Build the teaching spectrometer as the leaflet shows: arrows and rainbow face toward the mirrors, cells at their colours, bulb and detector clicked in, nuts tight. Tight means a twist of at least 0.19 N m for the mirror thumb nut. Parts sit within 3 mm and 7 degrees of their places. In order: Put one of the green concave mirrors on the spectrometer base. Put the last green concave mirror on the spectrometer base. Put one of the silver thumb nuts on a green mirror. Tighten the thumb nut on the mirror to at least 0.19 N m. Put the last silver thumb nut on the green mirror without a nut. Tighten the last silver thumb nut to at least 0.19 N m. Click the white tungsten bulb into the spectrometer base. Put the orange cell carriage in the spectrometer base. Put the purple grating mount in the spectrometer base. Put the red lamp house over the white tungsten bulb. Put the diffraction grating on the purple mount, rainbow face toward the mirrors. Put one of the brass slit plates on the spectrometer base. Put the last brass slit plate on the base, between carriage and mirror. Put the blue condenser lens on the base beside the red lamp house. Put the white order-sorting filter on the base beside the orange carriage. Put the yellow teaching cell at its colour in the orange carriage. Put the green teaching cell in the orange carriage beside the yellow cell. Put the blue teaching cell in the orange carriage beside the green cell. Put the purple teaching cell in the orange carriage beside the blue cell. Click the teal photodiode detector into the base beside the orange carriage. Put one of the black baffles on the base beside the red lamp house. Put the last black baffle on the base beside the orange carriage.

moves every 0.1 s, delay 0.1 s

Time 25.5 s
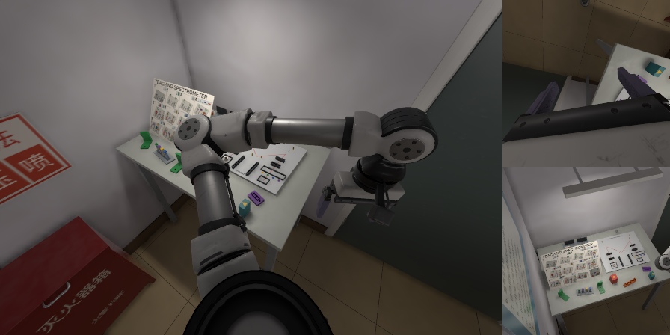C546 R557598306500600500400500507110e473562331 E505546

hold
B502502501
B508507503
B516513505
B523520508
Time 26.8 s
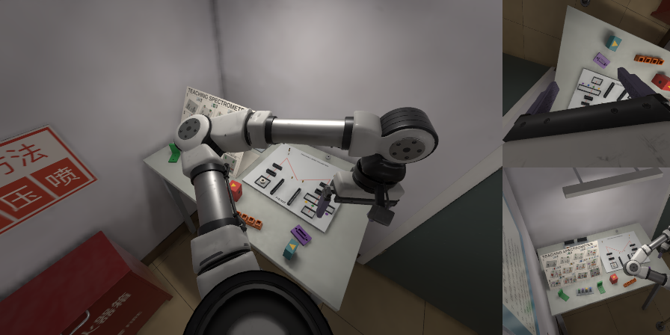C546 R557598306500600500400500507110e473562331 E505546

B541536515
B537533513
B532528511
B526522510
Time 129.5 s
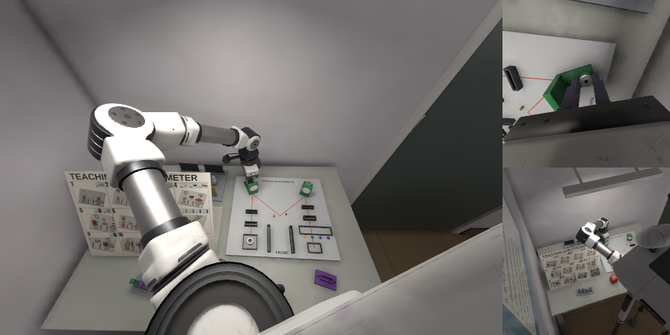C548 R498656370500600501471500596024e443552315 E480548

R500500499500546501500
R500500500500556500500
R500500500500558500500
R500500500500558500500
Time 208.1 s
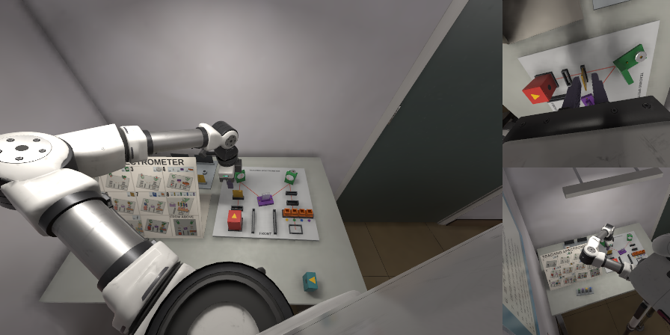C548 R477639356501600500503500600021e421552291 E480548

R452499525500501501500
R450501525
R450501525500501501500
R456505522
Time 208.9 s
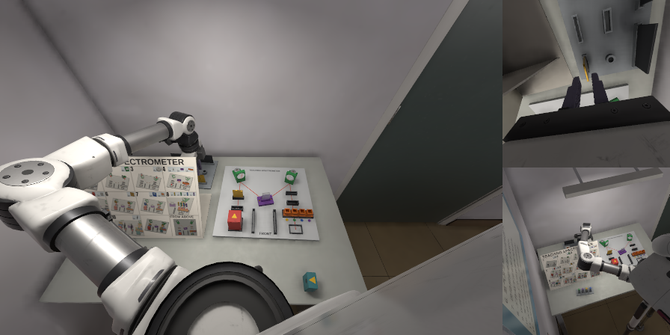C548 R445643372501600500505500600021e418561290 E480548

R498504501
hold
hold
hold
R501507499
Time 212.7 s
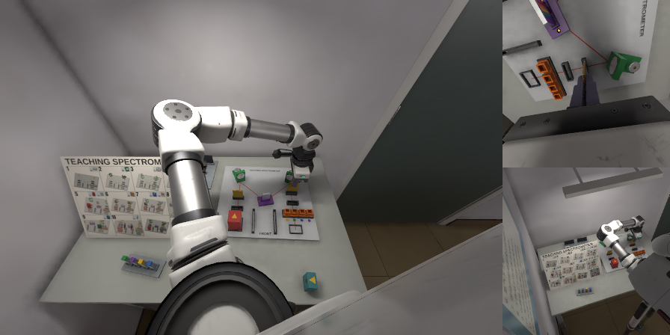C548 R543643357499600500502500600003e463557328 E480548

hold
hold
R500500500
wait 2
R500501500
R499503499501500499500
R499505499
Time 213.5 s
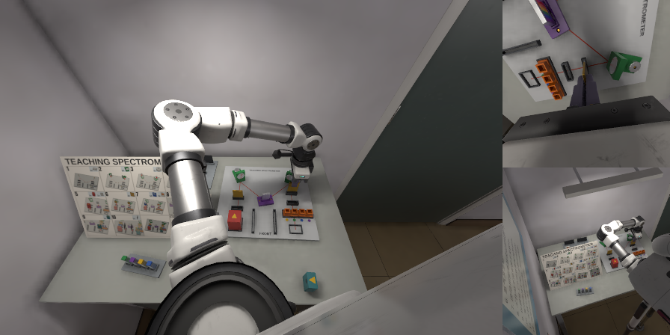C548 R542644357500600501502499600003e462557328 E480548

R499505499500500499500
R500506500
R500506500
R500506500
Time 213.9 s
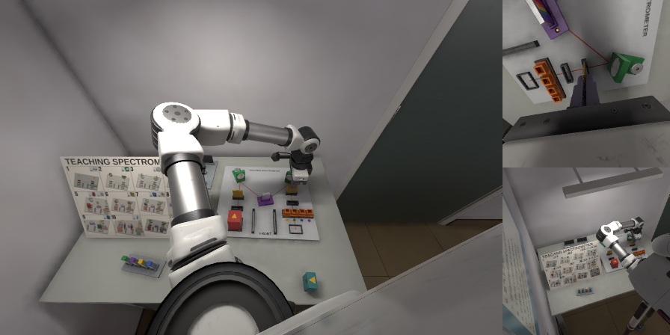C548 R542646357501600501502499600003e462558328 E480548

R500505500
R500505500
R500505500
R500506500
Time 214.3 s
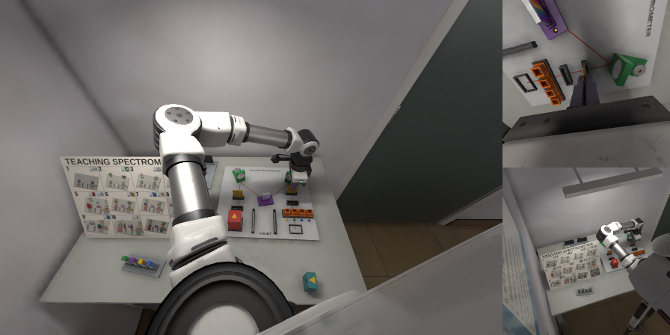C548 R542649357501600501502499600003e462560329 E480548

R500506500
R500500500
hold
hold
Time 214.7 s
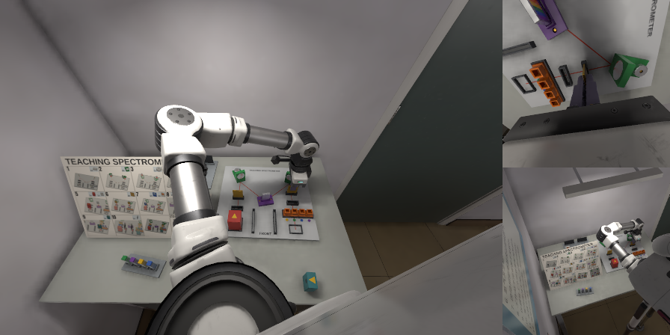C548 R542649357501600501502499600003e462560329 E480548

hold
hold
hold
R500500500500500500511
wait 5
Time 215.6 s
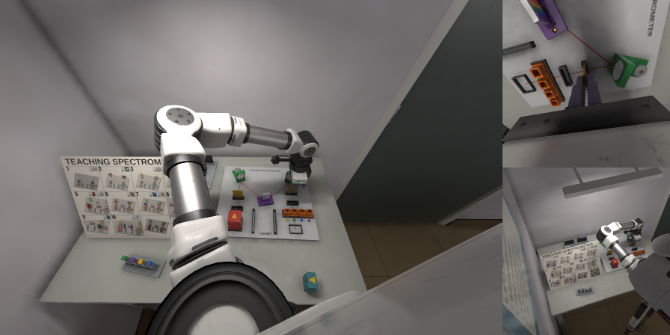C548 R542649357501600501502499600014e462560329 E480548

hold
R500495500
R500488500
R500484500
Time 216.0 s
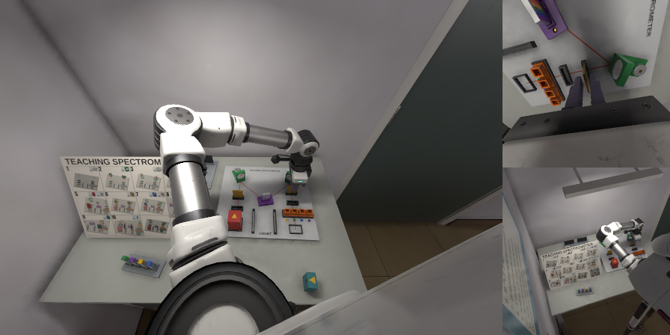C548 R542647357501600501502499600014e462559328 E480548

R500485500
R500491500
R500496500
hold
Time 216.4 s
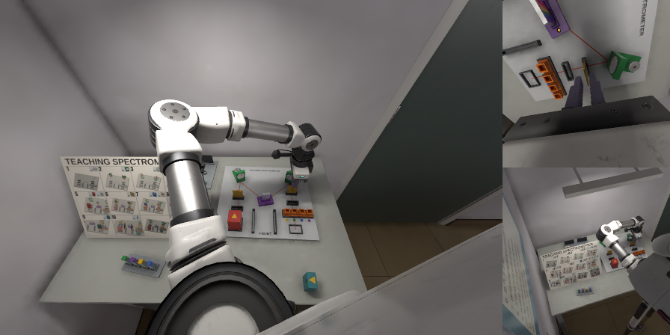C548 R542642357501600501502499600014e461556328 E480548

hold
hold
Re504491499
Re510478497
Re514471496
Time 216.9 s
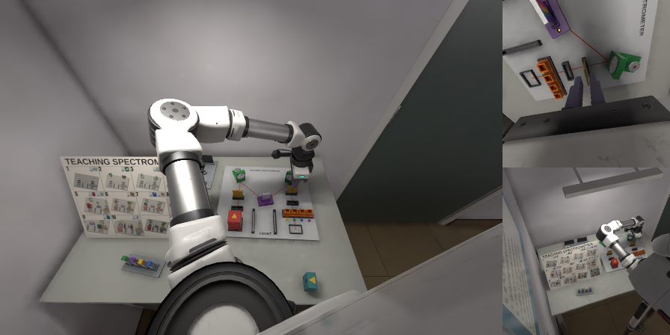C548 R542642357501600501502499600014e463552327 E480548

Re516470495
Re517471494
Re515477494
hold
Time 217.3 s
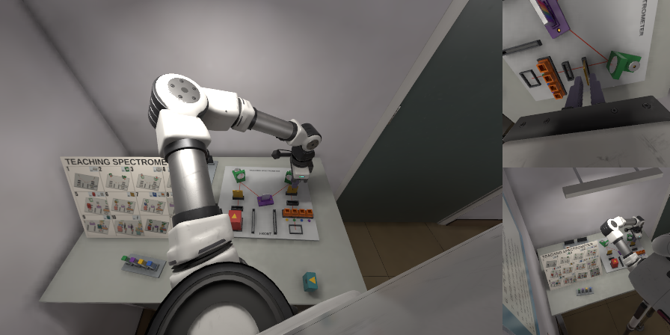C548 R542642357501600501502499600014e470540325 E480548

hold
R499500500
hold
hold
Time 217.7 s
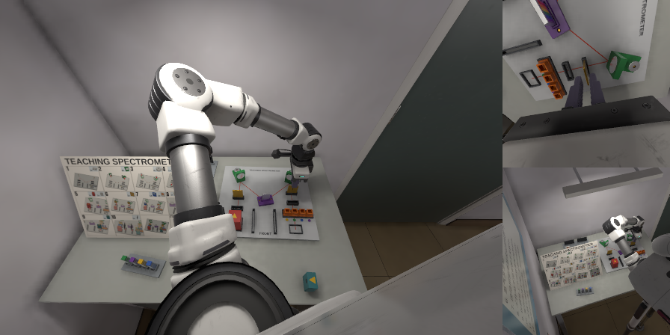C548 R542642357501600501502499600014e470539324 E480548

R489499502500500500511e488504498
R476499504e474510496
R461499506e457519491
R450499507500501500500e447525485
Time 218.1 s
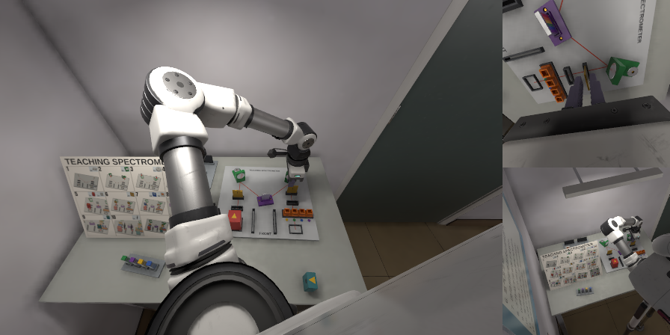C548 R535642358501600501502499600014e460544322 E480548

R443498508e450518479
R441498508e457508475
R441498508e458513473
R441499508e462513472
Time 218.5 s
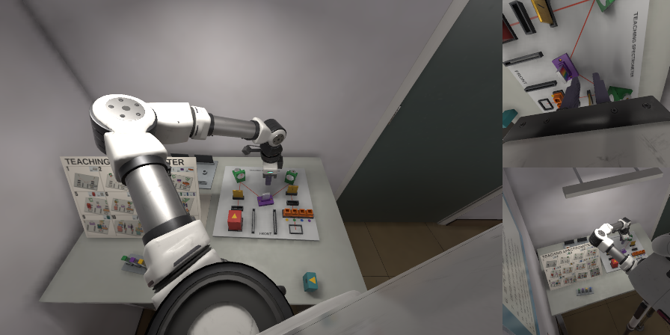C548 R510641361501600501503499600025e439550312 E480548

R440499508e469506472
R440498508500501501500e475500473
R441498508e477502474
R441498509
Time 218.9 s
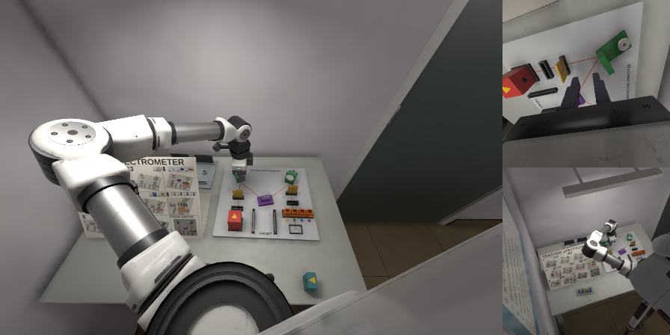C548 R484640365501600501504499600025e427552299 E480548

R440498509
R441498508
R441499508
R441499508499501501500
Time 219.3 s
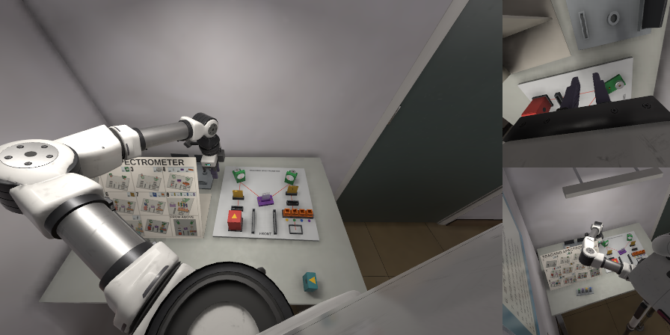C548 R459640368501600501504499600025e420554290 E480548

R440498508
R440498508
R441499508
R441499508
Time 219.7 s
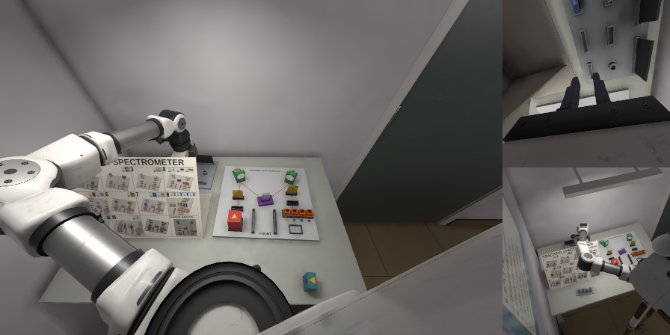C548 R433639371500600500505500600025e417558286 E480548

R444502508
R450506507
R467510505
R484513503
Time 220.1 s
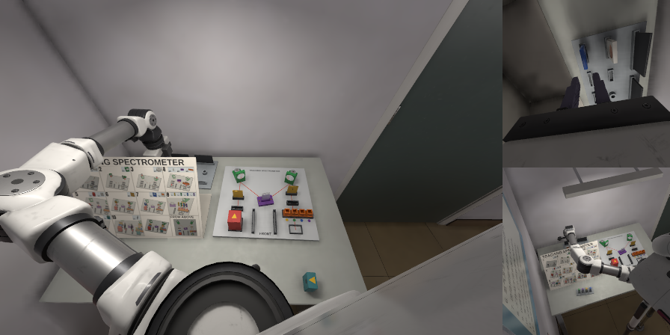C548 R410640374501600500505500600025e416564287 E480548

R494509502
R498504500
R500501500
hold
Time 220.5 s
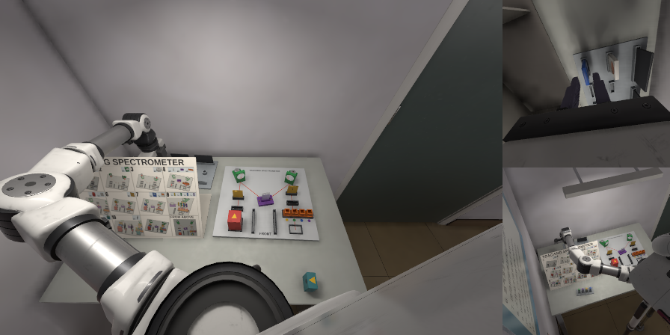C548 R407644374500600500505500600025e416565287 E480548

hold
R501505499500501500500
R501511499
R500513499
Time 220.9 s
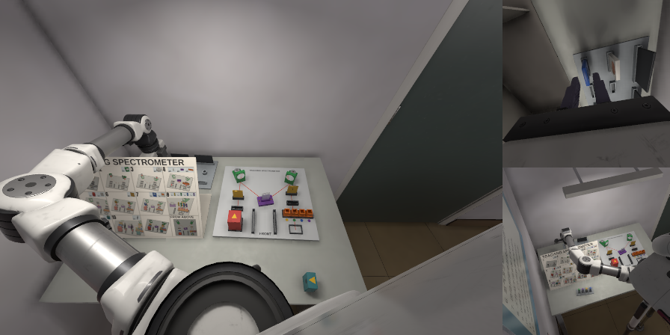C548 R407646374500600500506500600025e416566287 E480548

R500511500500500500475
hold
R501502500
hold
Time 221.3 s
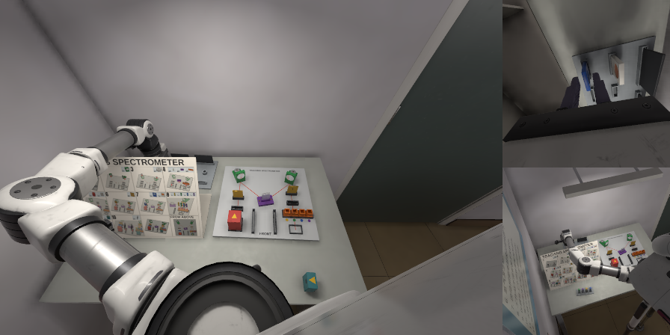C548 R407649374500600500506500600021e416568288 E480548

hold
hold
R500499500
R500492500
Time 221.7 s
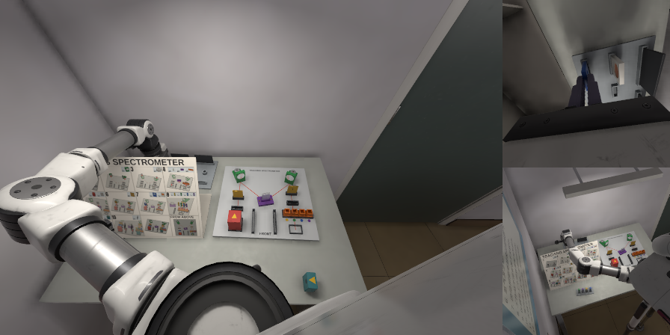C548 R407649374500600500506500600007e416568288 E480548

R500483500
R502473500
R506465501
R517459501
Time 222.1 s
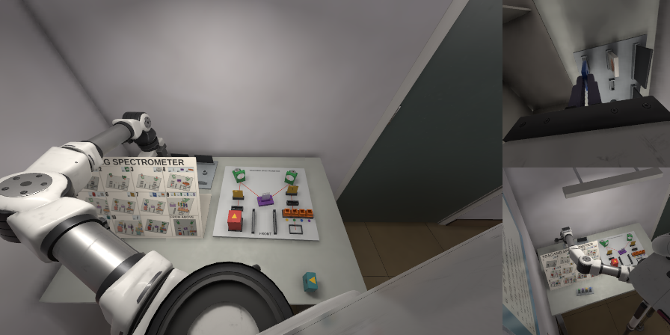C548 R409638374500600500506500600007e416562286 E480548

R530457502500499500500
R542464504
R552474505
R558484505
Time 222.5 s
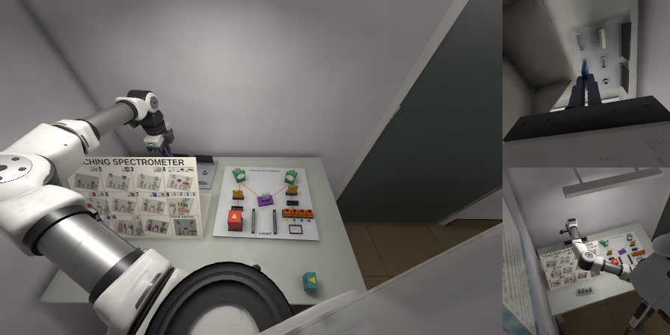C548 R426623376499600500505500600007e419551287 E480548

R561491504
R563497504e510499515
R563499503500499500500e508509518
R563500497e508505515
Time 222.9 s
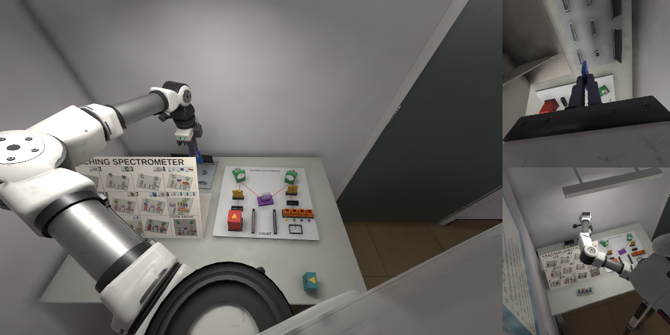C548 R453620378499600500505500600007e424550294 E480548

R561500489
R554500477500500499500e502502504
R546499466e495505496
R533500454500499499500e490498484
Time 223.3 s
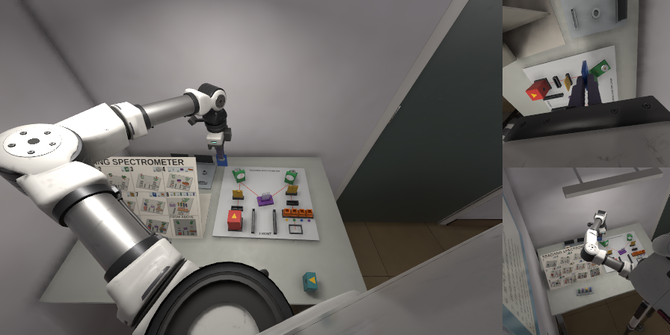C548 R477620369500600501504499600007e425550296 E480548

R523502445e488492476
R516510444
R513520449
R509533461
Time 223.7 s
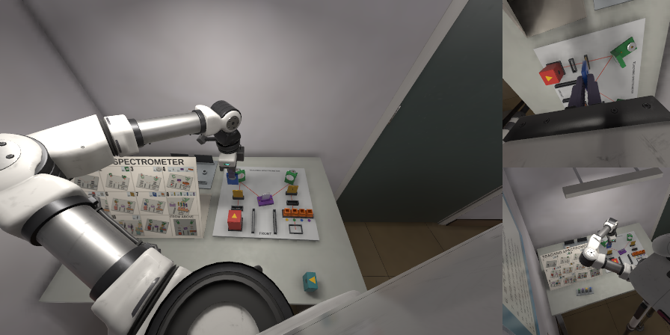C548 R485625346499600501503499600007e420547286 E480548

R506540473
R503535485
R501524494
R500513499
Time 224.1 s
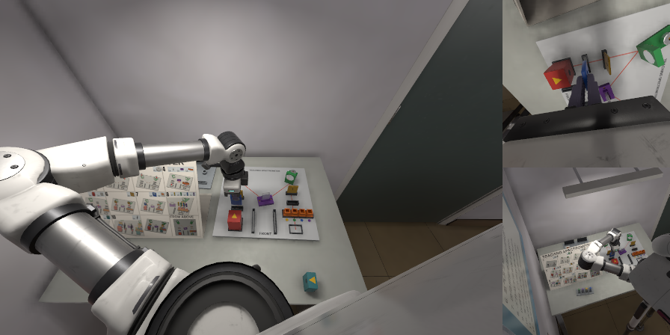C548 R487639338500600500503500600007e419553287 E480548

R500505500
R500501500
hold
hold
R500500500
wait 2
R500502500
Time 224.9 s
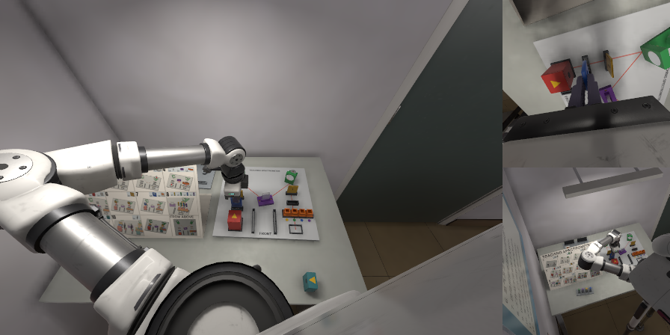C548 R487641338500600500503500600007e419553287 E480548

R500504501
R499505501500499500500
R499505501
R500505501
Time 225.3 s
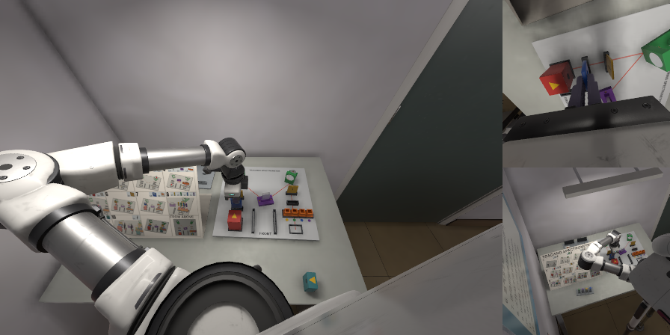C548 R487643338500600500502500600007e419554288 E480548

R500505501
R500506500499500499500
R500506500
R500506500500500500500
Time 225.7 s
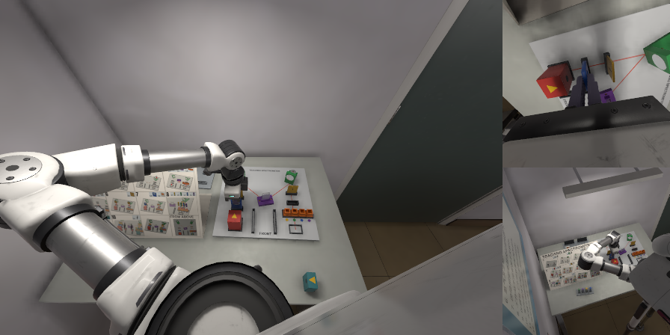C548 R487645339501600499502501600007e418556288 E480548

R500505500
R500505500
R500506500
R500506500
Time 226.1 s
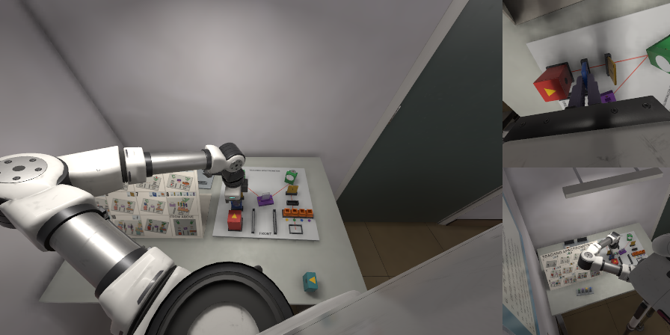C548 R487647339500600500502500600007e419557289 E480548

R500500500
hold
hold
hold
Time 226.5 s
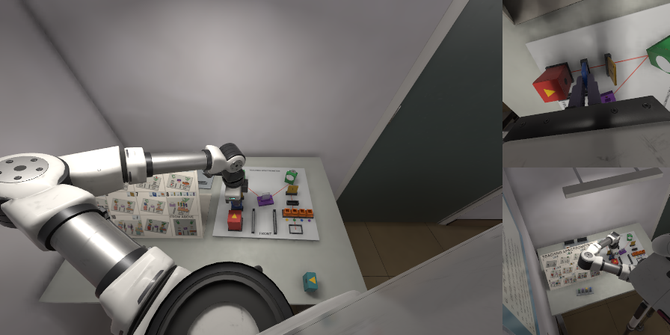C548 R487647339500600500502500600007e419557289 E480548

hold
hold
R500500500500500500511
hold
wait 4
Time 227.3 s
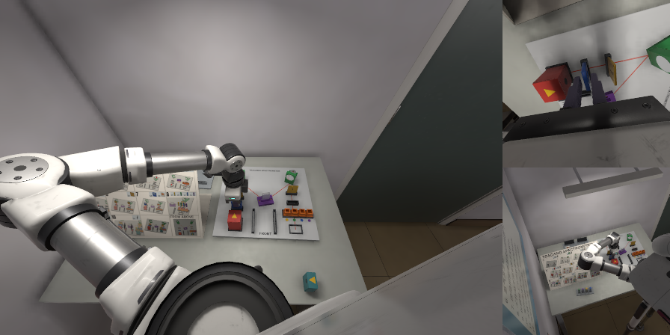C548 R487647339500600500502500600018e419557289 E480548

R500499500
R500490500
R499477501500499500539
R498461505500495500500
R498448510500490500500
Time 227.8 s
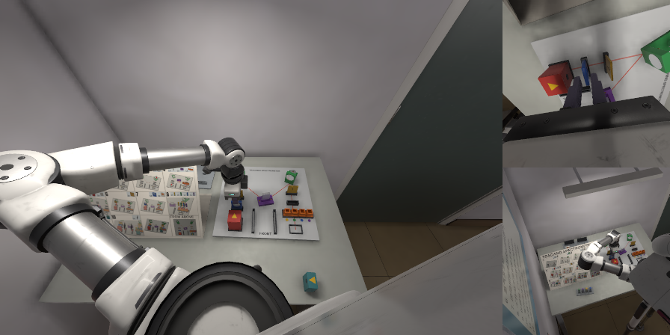C548 R486638340500600500499500600018e419552287 E480548

R495446521500485500500e502492497
R492451532499480500500e503499505
R489465545499478500500e510496516
R486478554500478501500
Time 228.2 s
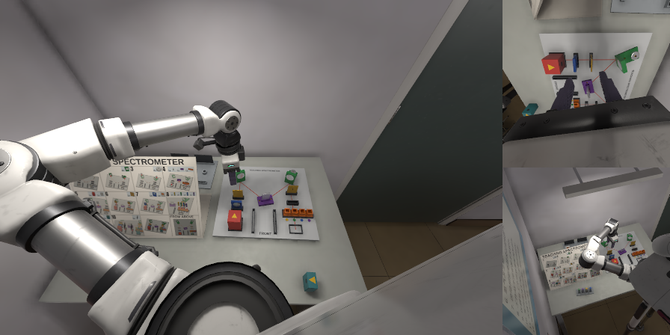C548 R483617353501600500472500596057e421548288 E480548

R481489557500477501500
R474497555500477500500
R461501547500477500500
R450502538501477501500
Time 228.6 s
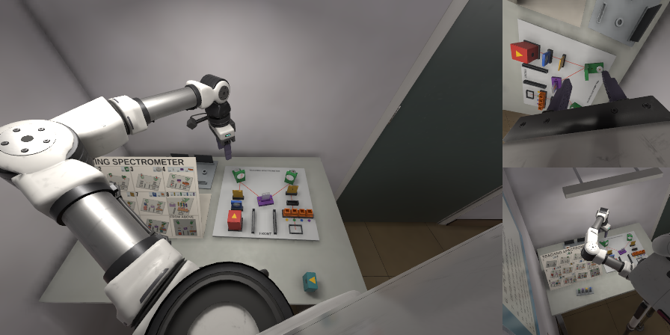C548 R472614375501600499442501581057e427548298 E480548

R442502527501477501500
R438502519500477501500
R435503513500477501500
R435505510501477501500
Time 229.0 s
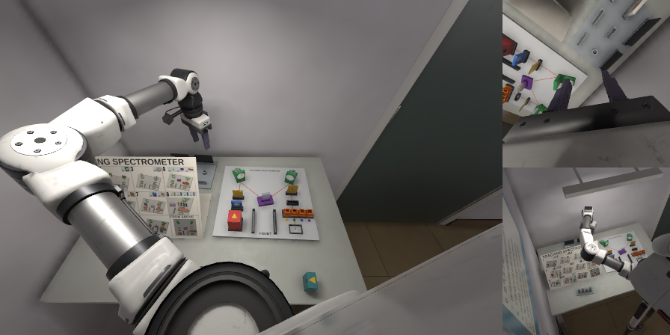C548 R446614384501600499418501557057e426551297 E480548

R437511509501477501500
R440517508500477501500
R446526507500479501500
R454534507500480501500
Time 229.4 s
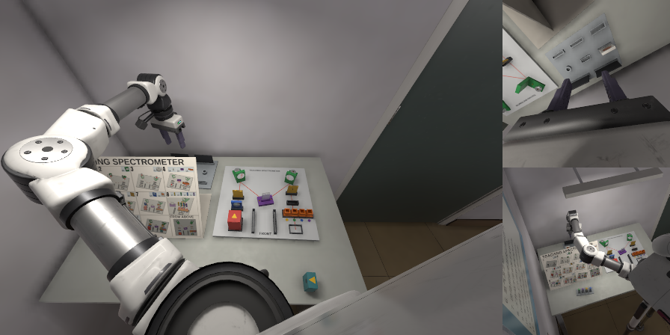C548 R420621387500600500404501526057e424557298 E480548

R465542505500483501500
R476547503500486501500
R487541502501492501500
R495530501501497501500
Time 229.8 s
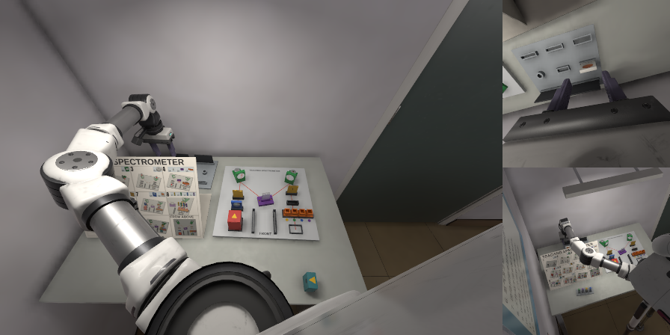C548 R408639389500600500400500506057e425568301 E480548

R499516500500499500500
R500507500
hold
R500501500
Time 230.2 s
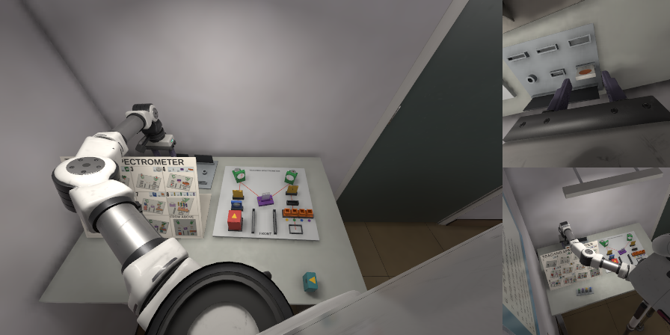C548 R408643389500600500400500505057e425570302 E480548

hold
hold
R501508500
R502516500
R501519501
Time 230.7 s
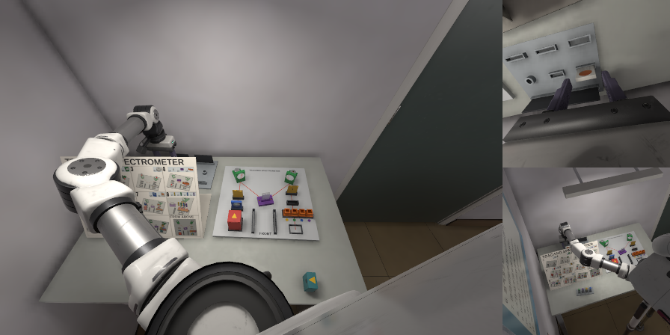C548 R408647389500600500400500505057e425572302 E480548

R500516501500500500473
R500510500
hold
hold
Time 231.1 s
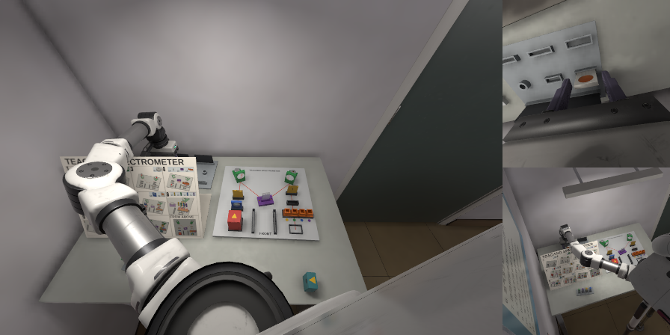C548 R408651389500600500400500505057e425575303 E480548

hold
hold
hold
hold
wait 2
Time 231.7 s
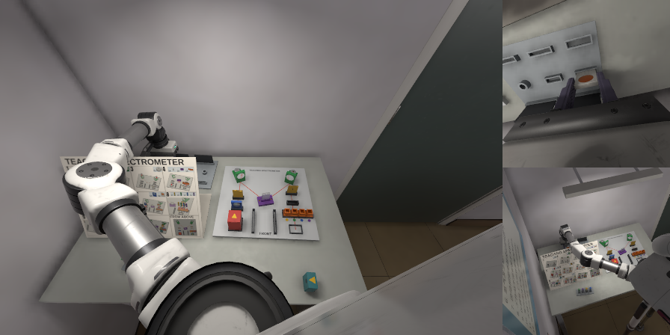C548 R408651389500600500400500505039e425575303 E480548

R500499500
R500492500
R501483500500501500500
R503474499500502500500
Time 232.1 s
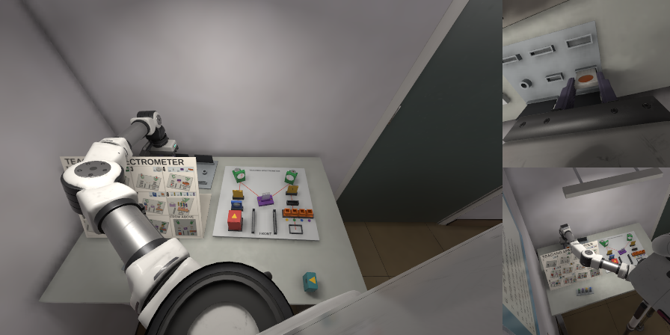C548 R408648389500600500400500506039e425573303 E480548

R508467497500505500500
R521465493500513500500
R534468488500522500500
R546476485500531500500
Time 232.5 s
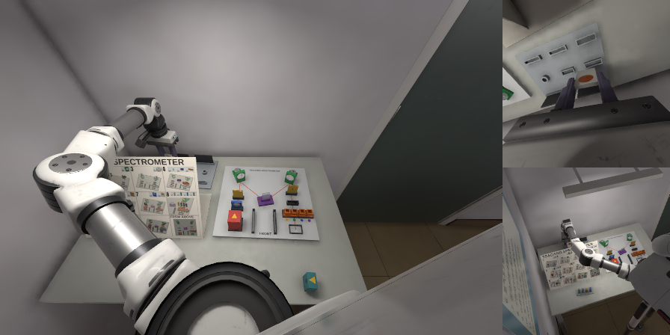C548 R417634386499600500403499525039e422562297 E480548

R554485482500537499500
R558493481499540499500
R559498480499541499500
R560500480499541499500
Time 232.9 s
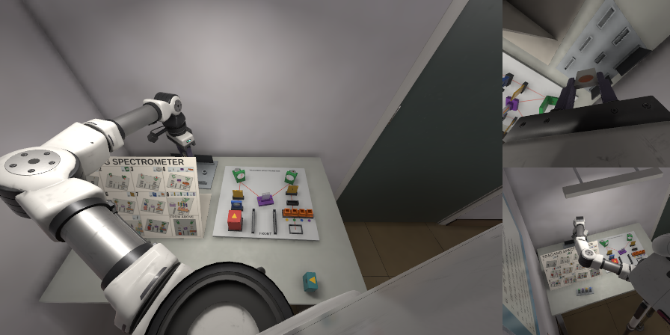C548 R441630378499600500433499574039e421556292 E480548

R560500480500541499500
R560500481500541499500
R559501480499540500500
R560500480499540500500
